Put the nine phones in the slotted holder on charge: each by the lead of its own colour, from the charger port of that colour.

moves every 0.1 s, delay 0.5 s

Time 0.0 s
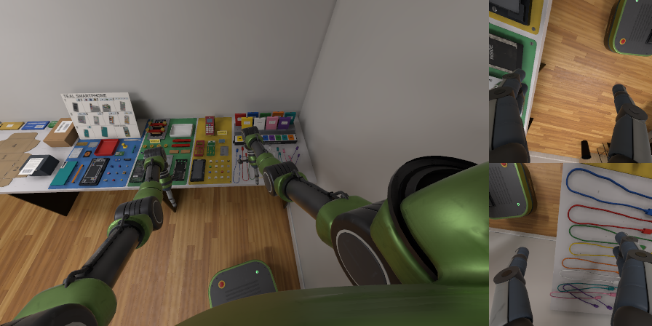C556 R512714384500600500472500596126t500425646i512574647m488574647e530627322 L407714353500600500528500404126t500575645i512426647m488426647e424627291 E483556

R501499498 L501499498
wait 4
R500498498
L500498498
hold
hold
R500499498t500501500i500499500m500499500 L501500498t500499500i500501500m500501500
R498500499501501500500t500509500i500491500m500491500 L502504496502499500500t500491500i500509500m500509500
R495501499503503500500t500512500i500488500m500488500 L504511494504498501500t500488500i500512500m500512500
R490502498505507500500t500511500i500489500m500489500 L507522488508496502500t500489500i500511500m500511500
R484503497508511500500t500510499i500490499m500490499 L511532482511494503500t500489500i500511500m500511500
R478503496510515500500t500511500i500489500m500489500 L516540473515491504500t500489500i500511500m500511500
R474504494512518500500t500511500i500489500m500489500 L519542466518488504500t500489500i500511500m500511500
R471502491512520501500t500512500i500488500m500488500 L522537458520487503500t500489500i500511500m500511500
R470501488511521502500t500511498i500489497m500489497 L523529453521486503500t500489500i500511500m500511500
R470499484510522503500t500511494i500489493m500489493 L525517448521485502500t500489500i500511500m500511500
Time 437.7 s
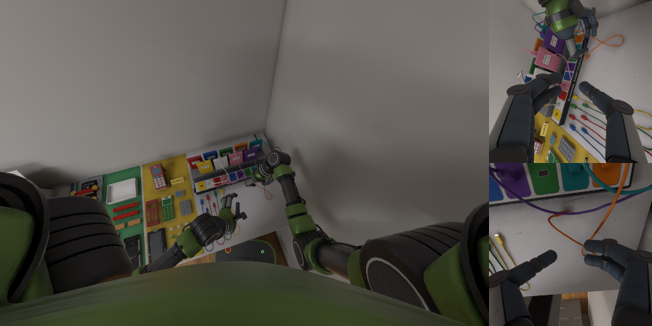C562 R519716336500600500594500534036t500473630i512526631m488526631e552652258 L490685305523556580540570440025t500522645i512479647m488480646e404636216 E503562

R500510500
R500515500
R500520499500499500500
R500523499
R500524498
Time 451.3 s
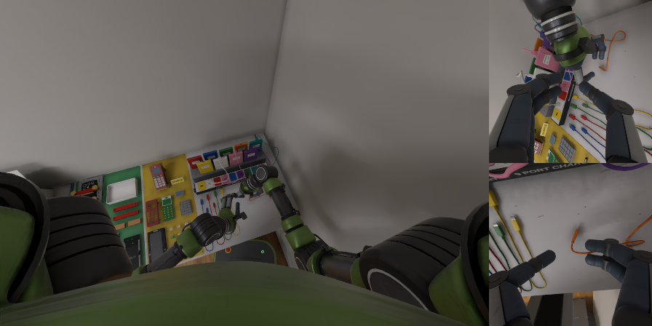C562 R505720324500600499598500520033t500475630i512524631m488524631e553653248 L490685305523556580540570440025t500522645i512479647m488480646e404636216 E503562

Rt500501500i500499500m500499500
Rt500502500i500498500m500499500
Rt500502501i500498501m500498501
R501503499t500501500i500499500m500499500
R501506499t500501500i500498500m500498500
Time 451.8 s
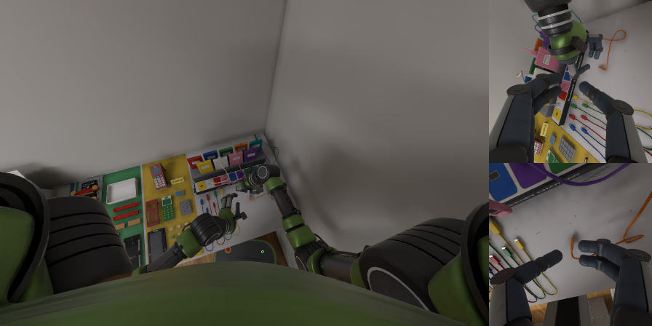C562 R507720328500600500600500504020t500481629i512518630m488518630e554653248 L490685305523556580540570440025t500522645i512479647m488480646e404636216 E503562

R501512499t500501499
R500515499t500499500i500500501m500500501
R500515499t500502499i500499499m500499499
R500513500t500500501i500499500m500499500
R500508500500500500500m500499500
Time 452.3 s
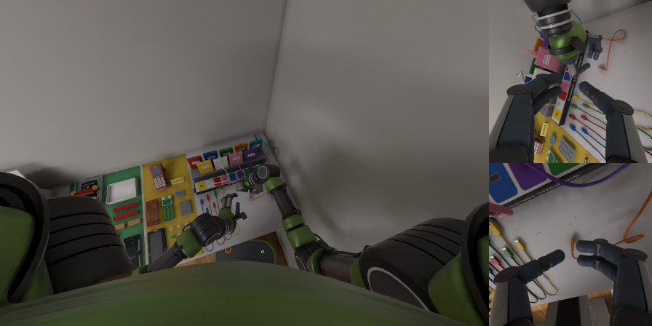C562 R507720328500600500600500504015t500484629i512516631m488516630e554653248 L490685305523556580540570440025t500522645i512479647m488480646e404636216 E503562

hold
hold
hold
Ri500501500
hold
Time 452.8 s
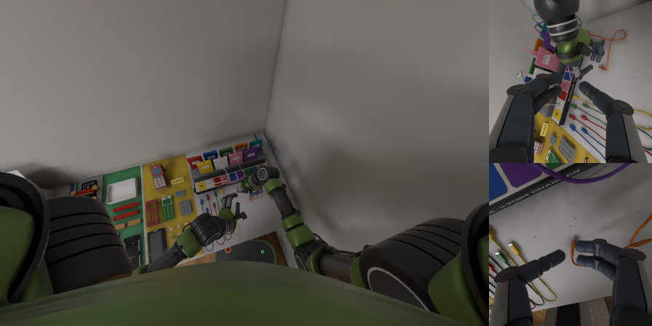C562 R507725328500600500600500504013t500485629i512514630m488515630e553653249 L490685305523556580540570440025t500522645i512479647m488480646e404636216 E503562

R501500499
R501501499500498500500
R501502499500494500500
R501504500500488500500
R501507500500483500500
R502509500500480500500
R502509500500479500500
R502508500500481499500
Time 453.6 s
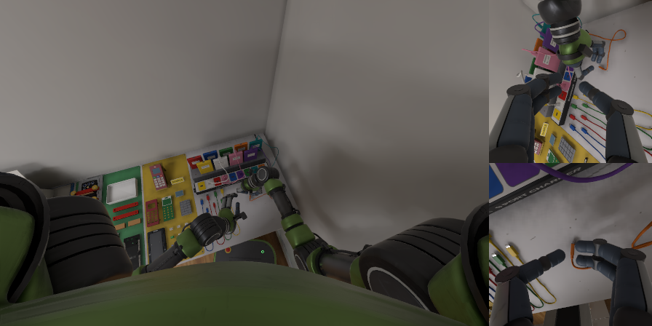C562 R507726328500600500600500506013t500484630i512515631m488514631e553653250 L490685305523556580540570440025t500522645i512479647m488480646e404636216 E503562

R502506500500486499500
R501503500500491500500
hold
hold
hold
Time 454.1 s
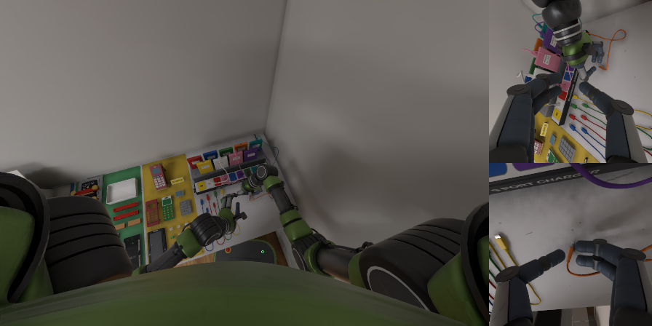C562 R507730328500600500595500530013t500484630i512515631m488514631e551652254 L490685305523556580540570440025t500522645i512479647m488480646e404636216 E503562

hold
R500502500
R500505500501500500500
R500508500
R500510500
R500509500
R500507499
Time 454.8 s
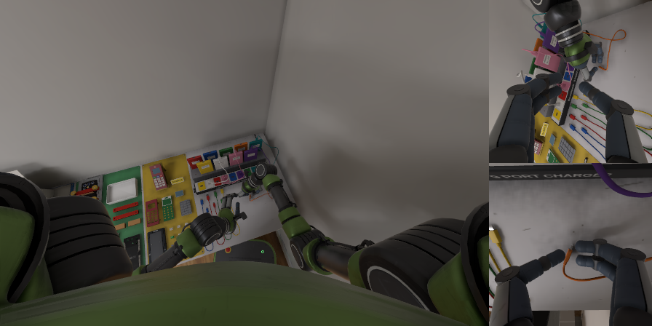C562 R507731328500600500593500537013t500484630i512515631m488514631e551652256 L490685305523556580540570440025t500522645i512479647m488480646e404636216 E503562

R500504499
hold
hold
Rt500504500i500496500m500496500
Rt500505500i500495500m500495500
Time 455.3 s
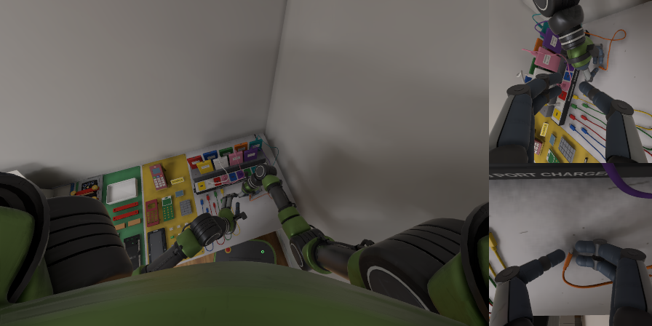C562 R507734329500600501593500537013t500484630i512515631m488514631e550652257 L490685305523556580540570440025t500522645i512479647m488480646e404636216 E503562

Rt500505500m500495500
Rt500505500i500495500m500495500
Rt500505500i500495500m500495500
Rt500505500i500495500m500495500
Rt500501499i500500499m500499499
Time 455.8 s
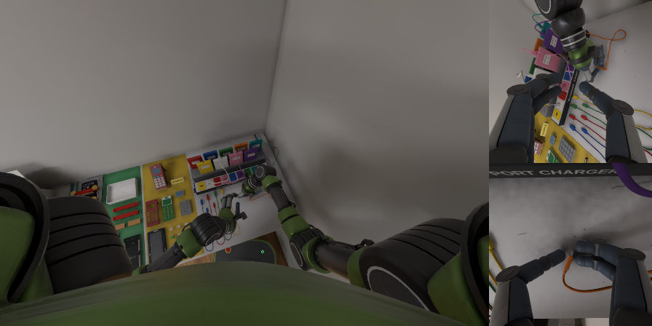C562 R507735329500600501593500537008t500487630i512512631m488512631e550652257 L490685305523556580540570440025t500522645i512479647m488480646e404636216 E503562

Rt500502498i500500499m500498498
Rt500503497i500500499m500497497
Ri500498500m500496498
Ri500498499
hold
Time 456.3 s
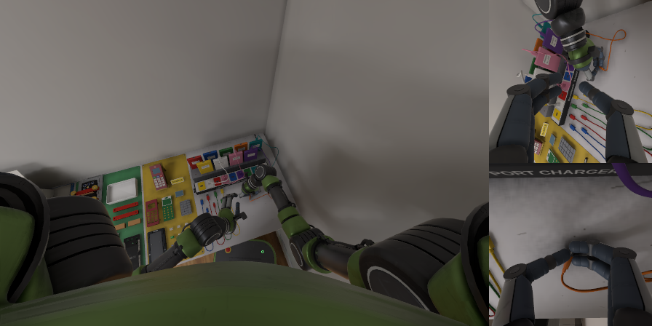C562 R507734329500600501593500537000t500492630i512506631m488508632e550652257 L490685305523556580540570440025t500522645i512479647m488480646e404636216 E503562

hold
R501498499t500502499m500496498 L502500500499497498500
R501496499 L503500501497494496500
R501491498 L505499502494489492500
R501485497 L506499504491484488500
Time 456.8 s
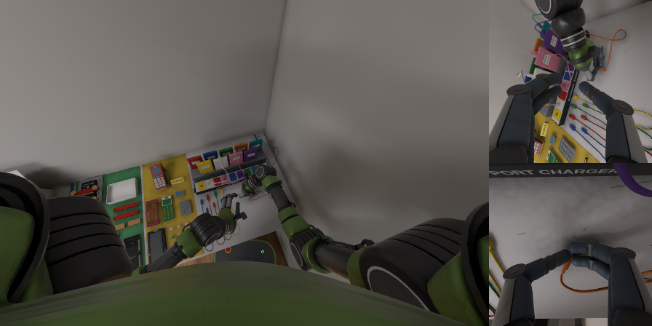C562 R507735328500600501593500537000t500492629i512505629m488508631e550652257 L490685305523556580540570440025t500522645i512479647m488480646e404636216 E503562

R502478494499500500500 L507498505489480485500
R502473492498501501500 L508498506488477483500
R500470491493502502500 L509498506487476482500
R498469491489503504500 L509498506487476481500
R495470494484504506500 L509498506487476481500
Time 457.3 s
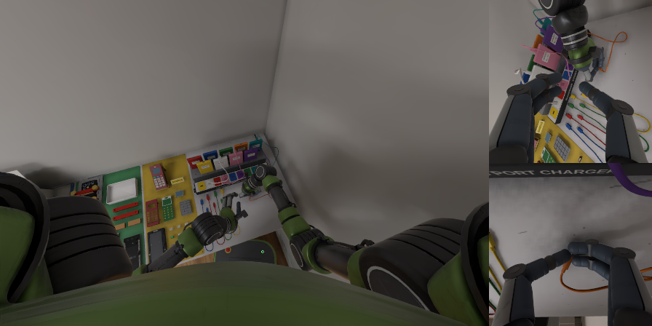C562 R507733328500600501593500537000t500492629i512505629m488508631e551652256 L491685306519558579550564441025t500522645i512479647m488480646e405637217 E503562

R494472495481505508500 L509498506488476482500
R493473496478506509500 L508498507488476482500
R492474496478506509500 L509498507488476482500
R492474496477506509500 L508498507487476481500
R492474496478506509500 L508498506487476481500
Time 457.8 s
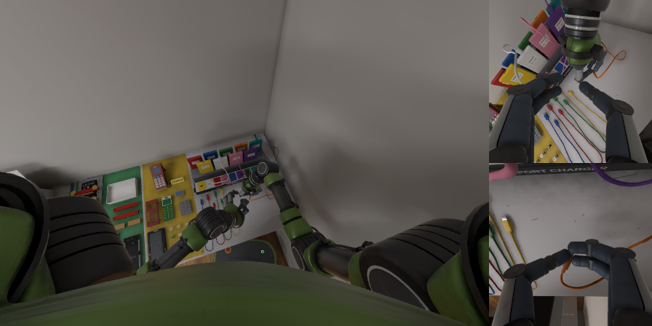C562 R507722325497600492594506535000t500492629i512505629m488508631e551652256 L494685309510568573579539452025t500522645i512479647m488480646e410640219 E503562

R492474496477506509500 L508498506488477482500
R492474496478506509500 L507498505488478483500
R493474497478506509500 L506499504490482486500
R493476496479506509500 L505499503493486489500
R494480497483505507500
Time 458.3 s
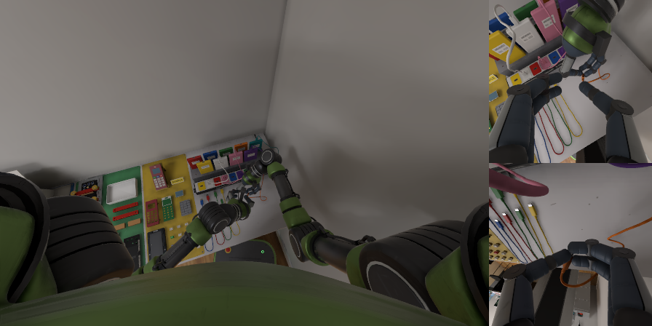C562 R503712323483592464594526522000t500492629i512505629m488508631e550650264 L496685311506578563597511477025t500522645i512479647m488480646e414643220 E503562

R496486497487504505500
R498491498
R499495498496501502500 L500499499
hold
hold
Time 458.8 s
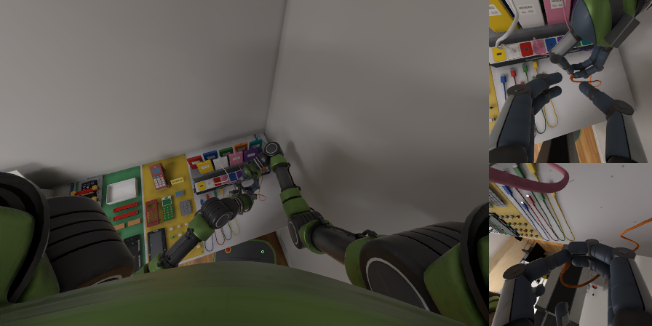C562 R500702322470576442591541505000t500492629i512505629m488508631e549648272 L499685313507584554600492500025t500522645i512479647m488480646e417644222 E503562

Rt500502500m500495497
R500500499
L500499500498499499500
L499497505491495496500
L497496510484491492500
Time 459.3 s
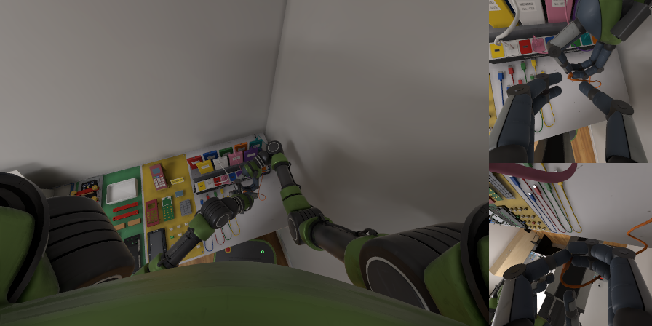C562 R499700321466571438590544501000t500492629i512505629m488508631e549648273 L499684313507584553600491501025t500522645i512479647m488480646e417644222 E503562

L497500513477487490500
L498505514476486489500
L500510510481490492500
L501512506489494495500
L502513501
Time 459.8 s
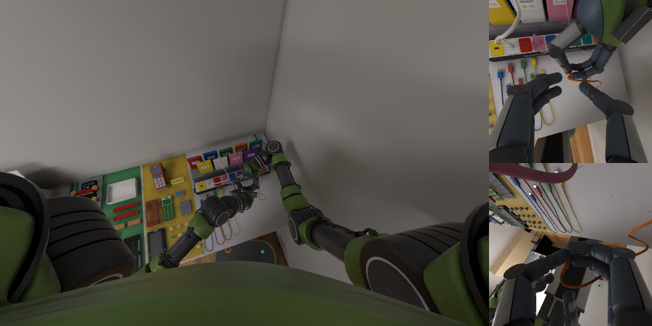C562 R499700321466571438590544501000t500492630i512505629m488508631e550648274 L498684314508588548599488506025t500522645i512479647m488480646e420645222 E503562

L503513498
L503512495
L504511494
L503510496
L503509498t500496500i500504500m500504500
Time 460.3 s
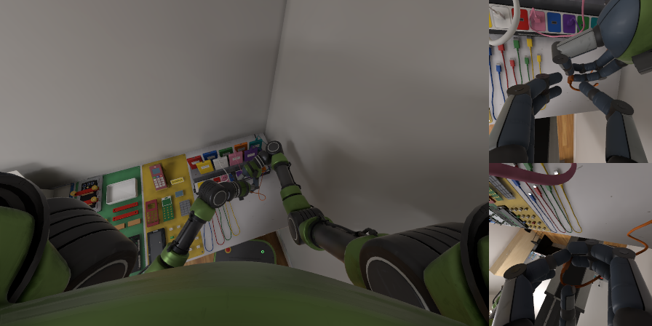C562 R499700321466571438590544501000t500492630i512505629m488508631e549648273 L498688317512595528596482521025t500522645i512479647m488480646e429648225 E503562

L502506499t500495500i500505500m500505500
Lt500495500i500505500
Lt500495500i500505500m500505500
Lt500495500i500505500m500505500
Lt500495500i500505500m500505500
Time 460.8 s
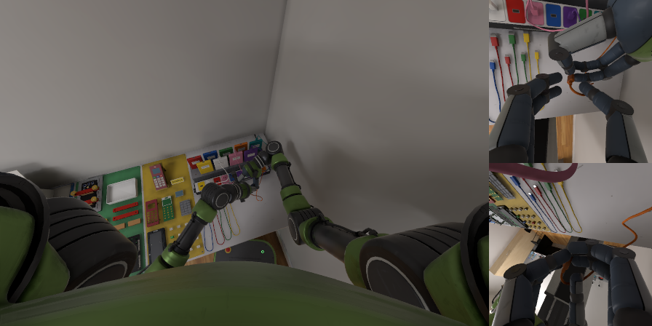C562 R499700321466571438590544501000t500492630i512505629m488508631e549648273 L499692316512595528596482522024t500521645i512480647m488480646e428648225 E503562

Lt500495500i500505500m500505500
Lt500495500i500505500m500505500
Lt500494500i500505500m500505500
Lt500494500i500501500m500505500
Lt500493499i500500499m500505500
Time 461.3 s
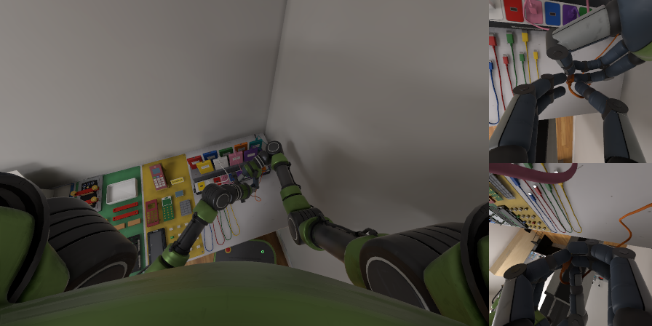C562 R499700321466571438590544501000t500492630i512505629m488508631e549648273 L500693316512595528596481522010t500514646i512487647m488487647e428648225 E503562

Lt500493499m500505500
Lt500499499m500505500
Lt500493497i500507498m500505498
Rt500501499 Lt500479487i500520491m500516491
Ri500501501m500496498 Lt500467476i500529484m500525483
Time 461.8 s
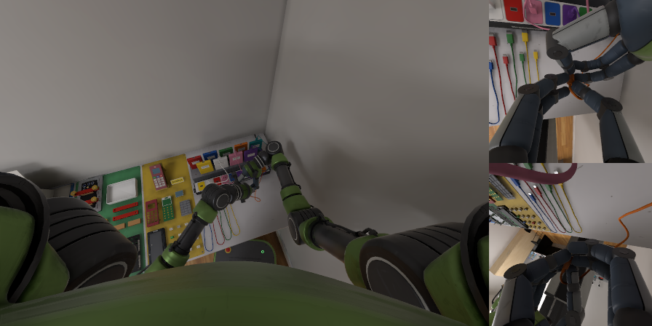C562 R499700321466571438590544501000t500492630i512505629m488508631e549648273 L500693316512595528596481522000t500508646i512489648m488494647e428648225 E503562

Lt500465472i500532481m500527481
Lt500467474m500525483
Rm500497498 L500499499t500469476i500532482m500522485
Lm500519488
hold
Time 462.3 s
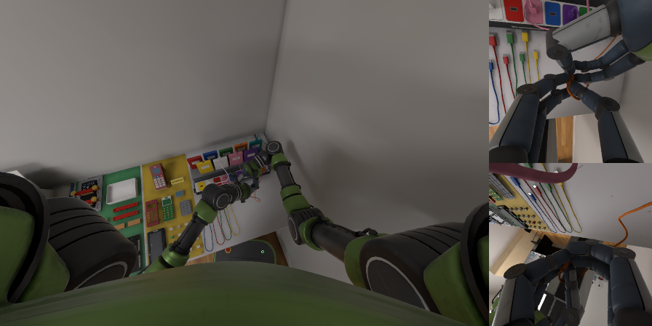C562 R499700321466571438590544501000t500492630i512505629m488508631e549648273 L500693316512595528596482522000t500503644i512490647m488500645e428648225 E503562

hold
hold
hold
Rt500501500m500499499
Rt500499500m500501500
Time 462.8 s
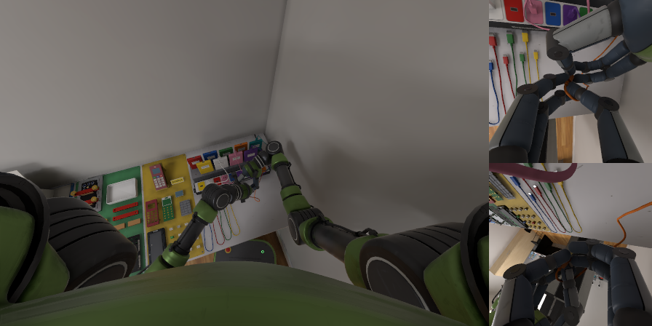C562 R499700321466571438590544501000t500492630i512506630m488507630e549648273 L499693316512595528596482522000t500501642i512489647m488506642e428648225 E503562

Rt500498500i500502500m500502500
Rt500497500i500504500m500503500
Rt500495500i500505500m500504500
Rt500491500i500509500m500509500
Rt500490500i500508501m500507500
Rt500490500
Rt500493501
hold
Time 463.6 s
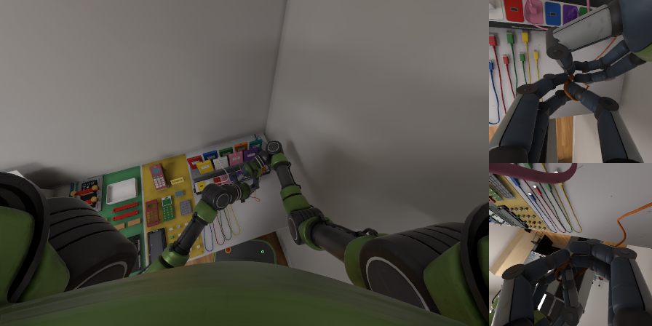C562 R499700321466571438590544501002t500490629i512508630m488510630e549648273 L499693316512595528596482522000t500501642i512489647m488506642e428648225 E503562

R501499502
R502497506
R502497507t500500501
Rt500503500
hold
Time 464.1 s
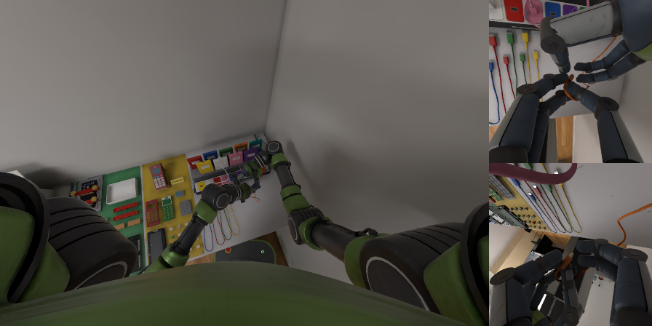C562 R499700321466571438590544501021t500479629i512516631m488517631e549648273 L499693316512595528596481522000t500500642i512489647m488506642e428648225 E503562

Rt500503500
Rt500502500
hold
Rt500502500i500498500m500498500
R501499502t500502499i500499500m500499500
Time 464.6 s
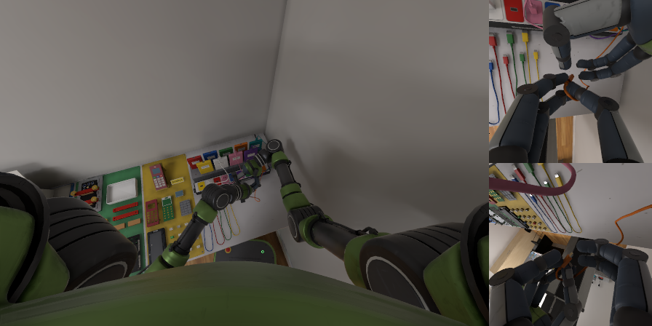C562 R500699323466571438590544501021t500479630i512517631m488517631e549647275 L499693316512595528596481522000t500501642i512489647m488506642e428648225 E503562

R503497506t500501500
R506493511500501498500t500502499i500499499m500499499
R509488514499503495500t500503499i500498499m500498499
R511484513498505491500t500502499 L500500499501501501500
R512483508497507488500t500499500i500501500m500501500 L501500499502504502500
R509489500497507489500t500496501i500503501m500503501 L501500498505508505500
R504499492497505492500i500504501 L501501498508512508500
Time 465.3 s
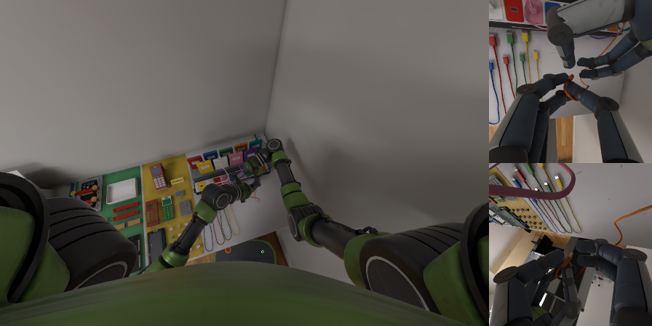C562 R500699324466571438590544501016t500483629i512516631m488516631e549647277 L499693316512595528596481522000t500501642i512489647m488506642e428648225 E503562

R499506488498503495500 L501501497511516510500
R497509488 L500502498512518511500
R497508491 L500502497513519512500
L500502498513519512500
L500502498513520512500
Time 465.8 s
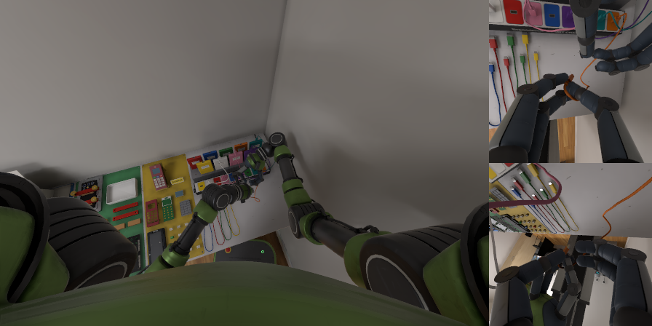C562 R504694328470573438594533493016t500483629i512516630m488516630e550647276 L500693316511595530597484517000t500501642i512489647m488506642e428648225 E503562

L500502498513520512500
L501502497512520513500
L501502497512520513500
L500502497513519513500
L500502498513520512500
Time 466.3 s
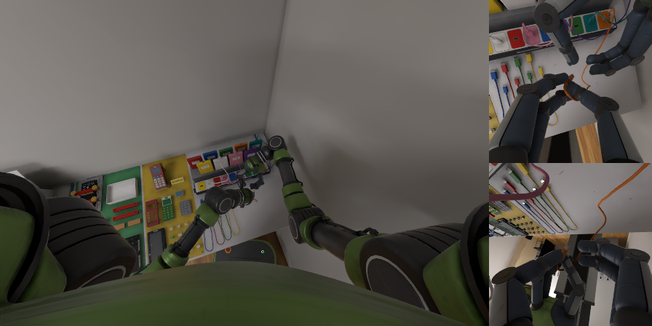C562 R503697325472573437595530491019t500481629i512518631m488518631e550648274 L500694316506590543600498491000t500501642i512489647m488506642e425648226 E503562

L500503498513520512500
L500502498513520512500
L500502498513519513500
L500502498513519513500
L500503497513520513500
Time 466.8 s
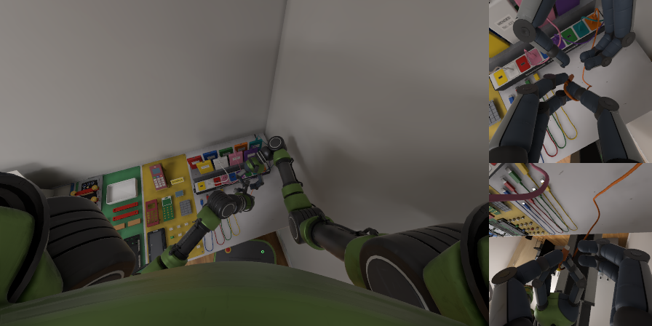C562 R503697325472573437595530491019t500481629i512518631m488518631e550648274 L499695316504582557593518467000t500501642i512489647m488506642e423647226 E503562

L500503497513520512500
L499503498513520512500
L500502498513519512500
L499502498512519512500
L499502498512519512500
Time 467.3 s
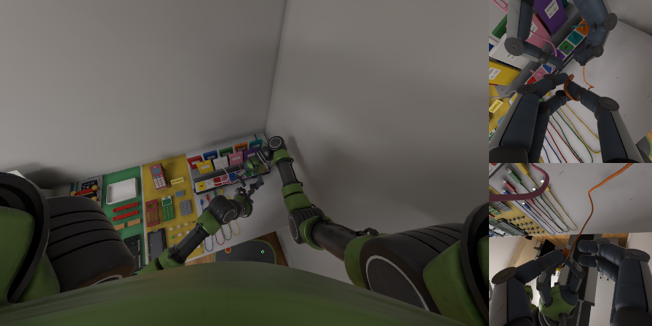C562 R503697325471573437595530491019t500481629i512518631m488518631e550648274 L500696316508572569577539450000t500501642i512489647m488506642e420646225 E503562

L499502498510516511500
L500502498508513508500
L500501499506508505500
hold
hold
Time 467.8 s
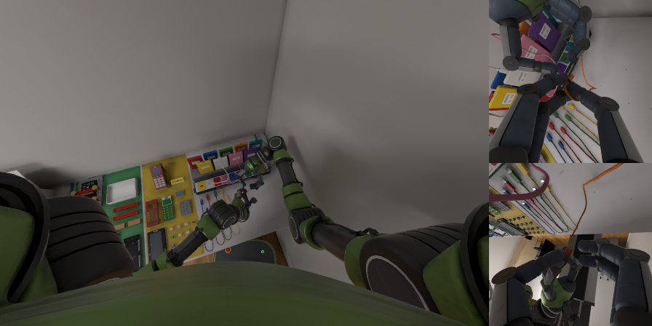C562 R503697325471573437595530491019t500481629i512518631m488518631e550648274 L499696316517561577554560441000t500501642i512489647m488506642e417645224 E503562

hold
hold
R502498503
R504498506501500500500t500503499i500498499m500498499
R509498509504499499500t500503500i500497500m500497500
